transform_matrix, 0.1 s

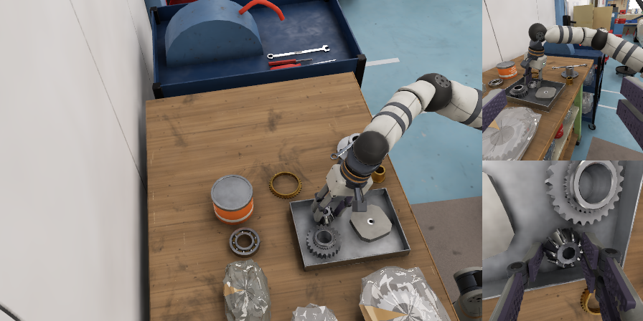R 582 -152 880, 28 0 -96, 96 0 28, 46. L 292 158 1081, 38 -91 -12, -92 -38 -4, 120. Camera 814 398 1840, -4 -61 -79, -99 14 -6
right matrix: 0.001 0.960 0.281 0.582 1.000 0.000 -0.004 -0.152 -0.004 0.281 -0.960 0.880; gripper: 0.046
left matrix: 0.011 -0.923 0.385 0.292 -0.130 -0.383 -0.915 0.158 0.991 -0.040 -0.124 1.081; gripper: 0.120

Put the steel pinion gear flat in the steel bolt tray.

right matrix: 0.001 0.960 0.280 0.582 1.000 0.000 -0.004 -0.152 -0.004 0.280 -0.960 0.903; gripper: 0.060
left matrix: 0.011 -0.923 0.385 0.292 -0.130 -0.383 -0.915 0.158 0.991 -0.041 -0.124 1.081
